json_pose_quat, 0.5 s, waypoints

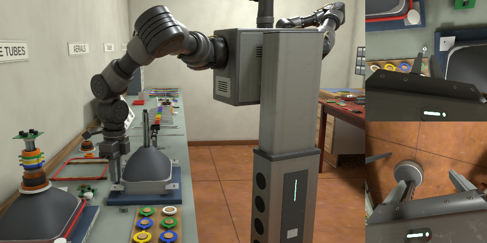R 397 -358 314, 0 0 -100, 11 -99 0, 110. L -65 607 121, 0 1 -100, 79 -61 -1, 20. Base. Camera -1027 755 516, 91 -35 -23, -36 -93 -2
{"right": {"position": [0.397, -0.358, 0.314], "rotation": [0.002, 0.998, 0.057, 0.001], "gripper": 0.110}, "left": {"position": [-0.065, 0.607, 0.121], "rotation": [0.004, -0.897, -0.442, -0.002], "gripper": 0.020}, "base": [0.000, 0.000, 0.000]}

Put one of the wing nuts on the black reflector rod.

{"right": {"position": [0.398, -0.357, 0.313], "rotation": [0.003, 0.998, 0.057, 0.001]}, "left": {"position": [-0.079, 0.593, 0.047], "rotation": [0.003, -0.902, -0.431, -0.001]}}
